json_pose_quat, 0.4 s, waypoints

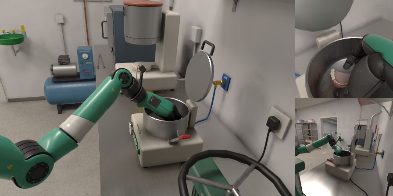R 443 -670 128, 35 -43 -83, -78 -63 0, 33, tips 22 20 154, 22 94 155, 9 54 88. Camera -240 -407 616, 85 -21 -48, -22 -97 3
{"arm": {"position": [0.443, -0.670, 0.128], "rotation": [0.126, 0.863, -0.413, 0.263], "gripper": 0.033, "thumb": [0.022, 0.020, 0.154], "index": [0.022, 0.094, 0.155], "middle": [0.009, 0.054, 0.088]}}

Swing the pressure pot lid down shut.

{"arm": {"position": [0.440, -0.659, 0.202], "rotation": [0.133, 0.866, -0.407, 0.260], "thumb": [0.021, 0.021, 0.154], "index": [0.021, 0.093, 0.155], "middle": [0.009, 0.055, 0.093]}}
